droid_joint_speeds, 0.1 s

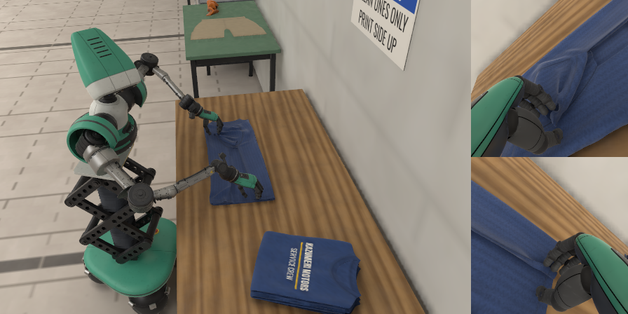R joints 63 35 -57 84 38 -56 32, 663 -136 828, 13 4 -99, 97 22 13, 31, tips 15 24 124, 21 70 125, 4 70 126, -13 70 122, -28 72 109. L joints 28 92 -41 135 30 -56 79, 439 320 841, 10 2 -99, -97 -22 -10, 30, tips 15 -24 124, 21 -69 125, 4 -69 125, -13 -70 122, -28 -72 109. Torso joints 215. Base. Camera 767 -1465 2019, -10 80 -60, 99 10 -3

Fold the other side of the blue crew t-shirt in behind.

[0.16, -0.10, -0.01, -0.17, 0.29, -0.38, -0.20, 0.61, 0.000, -0.017, 0.000, 0.000, 0.018, 0.000, 0.000, 0.015, 0.000, 0.000, 0.018, 0.000, 0.000, 0.014, 0.000, 0.06, -0.01, 0.08, -0.04, 0.46, -0.08, -0.29, 0.62, 0.000, 0.000, 0.000, 0.001, -0.010, 0.000, 0.000, -0.015, 0.000, 0.000, -0.010, 0.000, 0.000, -0.017, 0.000, 0.000, 0.000, 0.000, 0.00]
